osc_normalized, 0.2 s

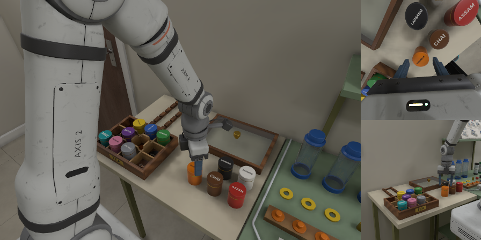R 427 -7 86, -1 0 -100, -67 -74 0, 62. Base. Camera 53 -271 627, 60 50 -63, 61 -79 -5

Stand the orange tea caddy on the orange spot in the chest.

[-0.005, -0.005, -0.089, 0.000, 0.000, 0.000, -0.13, 0.000, 0.000, 0.000]
